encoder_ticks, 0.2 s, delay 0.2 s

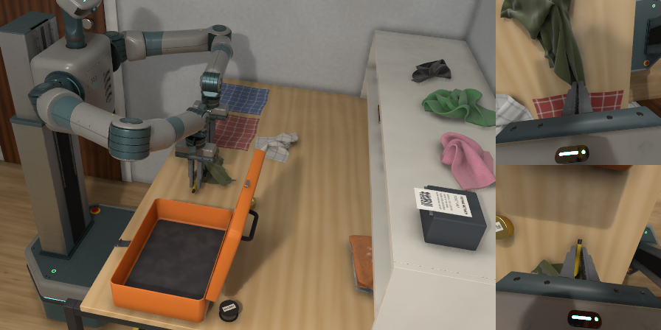R joints 103 37 -112 119 -87 73 -10, 518 -159 31, -1 0 -100, -100 0 1, 14. L joints 93 32 -97 119 89 -84 -3, 504 109 38, 0 0 -100, -100 0 0, 3. Torso joints 586. Base. Camera 875 -1472 1068, -11 81 -57, 98 18 6
3218,2466,777,3399,1054,2875,1932,14,3103,2416,942,3408,3058,1092,2016,3,586,0,0,2048

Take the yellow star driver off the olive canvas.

3218,2467,777,3399,1054,2874,1932,0,3091,2412,936,3420,3042,1097,2033,6,586,0,0,2048
